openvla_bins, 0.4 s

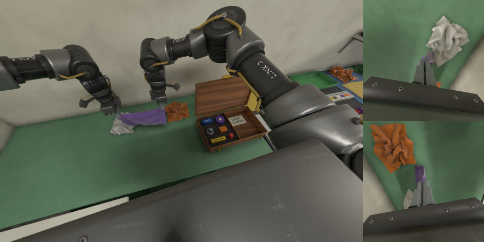R -104 -77 658, 0 57 82, 28 79 -55, 2. L -321 -28 617, 0 56 83, -28 -79 54, 2. Base. Camera 708, 0 -56 -83

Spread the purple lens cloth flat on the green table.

126 102 104 128 128 128 0 126 103 105 128 128 128 0 128 128 128
